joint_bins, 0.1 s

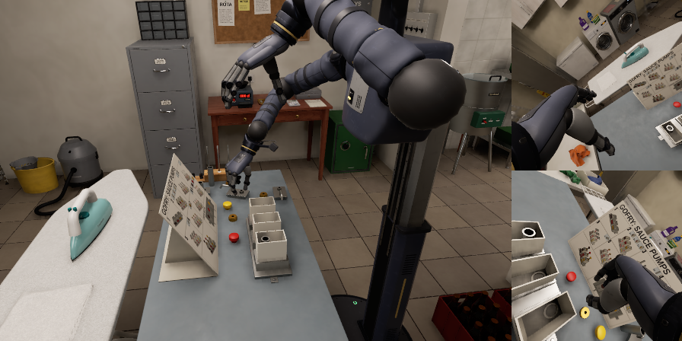R joints 49 49 -84 110 32 -46 40, 469 -125 186, 0 0 -100, 81 58 0, 19, tips 15 23 124, 15 70 125, 6 43 73, -10 41 65, -21 39 59. L joints 111 60 -73 125 86 -97 64, 441 219 611, 0 0 -100, -100 0 0, 96, tips 15 12 123, 21 -106 124, 4 -106 125, -13 -107 122, -28 -104 102. Torso joints 933. Base. Camera 515 927 807, -9 -88 -46, -99 11 -2

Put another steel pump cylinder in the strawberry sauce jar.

130 137 128 123 139 136 120 50 128 128 128 128 128 128 128 128 128 128 128 128 128 128 128 128 128 128 128 128 128 128 255 128 128 128 128 128 128 128 128 128 128 128 128 128 128 128 128 128 128 128
